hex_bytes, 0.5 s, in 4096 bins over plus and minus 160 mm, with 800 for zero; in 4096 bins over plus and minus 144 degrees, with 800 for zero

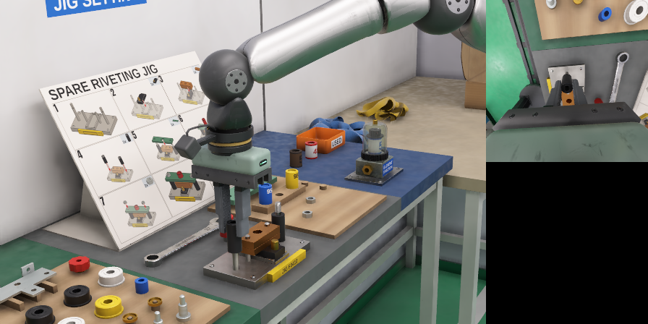R -31 410 977, 0 100 0, -83 0 56, 21. Camera 495, -1 30 95, 100 4 0

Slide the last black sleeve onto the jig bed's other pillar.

7FE800978800800800FFF
